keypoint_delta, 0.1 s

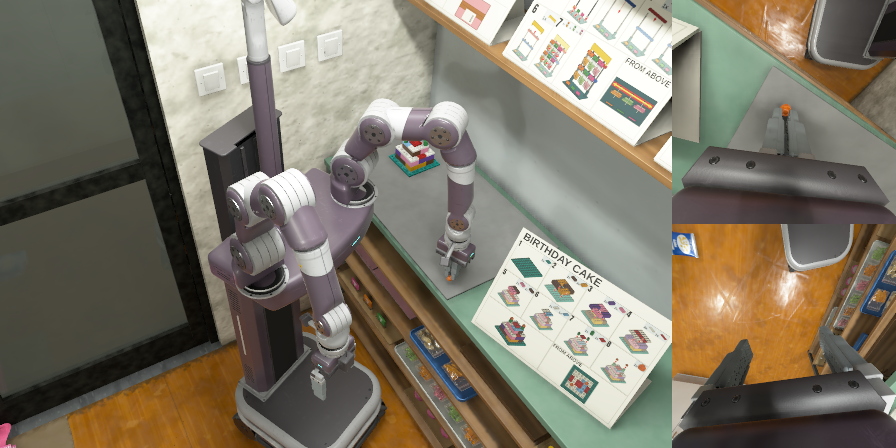R -25 1266 786, 0 100 0, 60 0 80, 94. L 305 1364 1179, 1 100 0, -77 1 63, 8. Base. Camera 2231, -1 70 71, 100 2 0

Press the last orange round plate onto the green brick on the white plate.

R500500501500500499500500499 L499489543506499495493499506 B500500500
